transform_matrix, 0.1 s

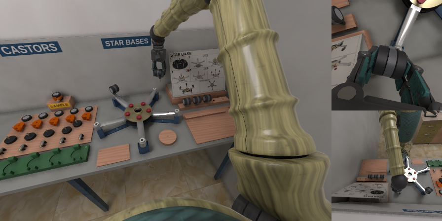R 899 -331 225, 0 -1 -100, 66 75 0, 44. Base. Head -24 42. Camera 127 -35 624, 68 -30 -66, -40 -91 0
matrix: -0.755 0.656 0.003 0.899 0.656 0.755 -0.009 -0.331 -0.008 -0.005 -1.000 0.225; gripper: 0.044
base: 0.000 0.000 0.000
head: -0.417 0.725

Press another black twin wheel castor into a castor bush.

matrix: -0.716 0.699 0.005 0.932 0.699 0.716 -0.005 -0.313 -0.007 0.000 -1.000 0.212; gripper: 0.025
head: -0.415 0.725
